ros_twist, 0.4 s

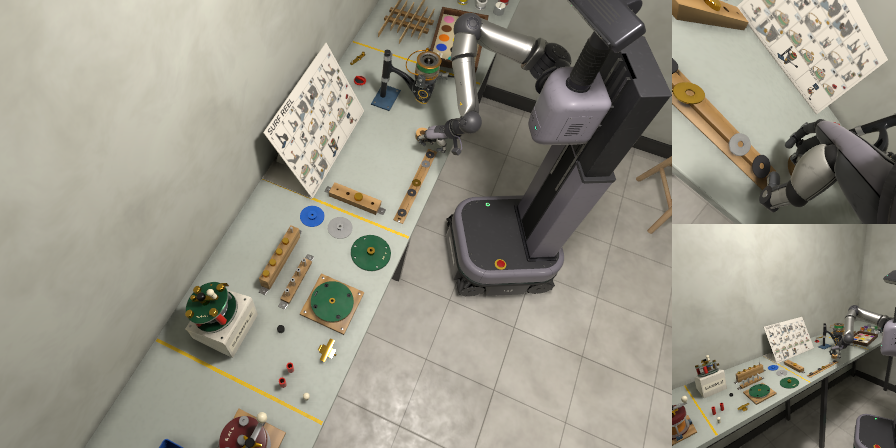R 426 -27 45, -1 -1 -100, 87 -49 0, 24, tips 13 14 91, 14 65 91, 5 37 62, -9 34 55. Base. Camera 797 1096 1515, -2 -50 -87, -100 4 0

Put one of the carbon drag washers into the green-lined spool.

twist: {linear: {x: 0.000, y: 0.001, z: -0.011}, angular: {x: 0.00, y: -0.01, z: 0.00}}
gripper: {position: 0.024}
thumb: {thumb_x: 0.000, thumb_y: 0.000, thumb_z: 0.000}
index: {index_x: 0.000, index_y: 0.000, index_z: 0.000}
middle: {middle_x: 0.000, middle_y: 0.000, middle_z: 0.000}
ring: {ring_x: 0.000, ring_y: 0.000, ring_z: 0.000}
cmd_vel: {linear: {x: 0.000, y: 0.000}, angular: {z: 0.000}}
